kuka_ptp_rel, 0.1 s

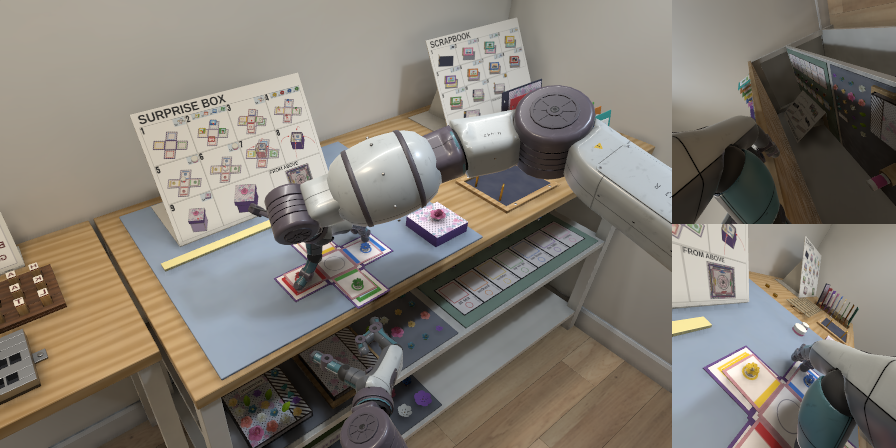R joints 140 12 -117 78 82 -102 140, 854 -61 831, 2 -8 -100, 19 -98 8, 119, tips 21 -45 129, 34 161 136, 6 160 147. L joints 71 50 -62 129 -10 -30 -20, 697 26 785, 98 -7 -17, 7 100 -1, 85, tips 21 14 152, 22 -128 153, 9 -55 93. Torso joints 273. Base. Camera 232 449 1548, 61 -51 -61, -64 -77 0

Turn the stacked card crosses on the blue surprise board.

R: PTP_REL {A1 0.17, A2 0.48, A3 0.24, A4 1.76, A5 0.11, A6 -0.60, A7 1.60}
L: PTP_REL {A1 0.13, A2 0.09, A3 -0.01, A4 0.18, A5 0.14, A6 -0.13, A7 -0.03}
L: GRIP(85.0)
